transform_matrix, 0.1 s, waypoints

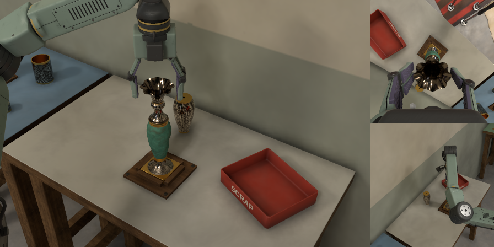R 686 -25 1045, 0 0 -100, -64 77 -1, 83. Base. Camera 58 -570 1604, 63 47 -62, 60 -80 0
matrix: -0.772 -0.635 0.003 0.686 -0.635 0.772 -0.004 -0.025 0.000 -0.005 -1.000 1.045; gripper: 0.083
base: 0.000 0.000 0.000

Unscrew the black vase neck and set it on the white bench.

matrix: -0.986 0.166 0.001 0.686 0.166 0.986 0.000 -0.025 -0.001 0.000 -1.000 1.045
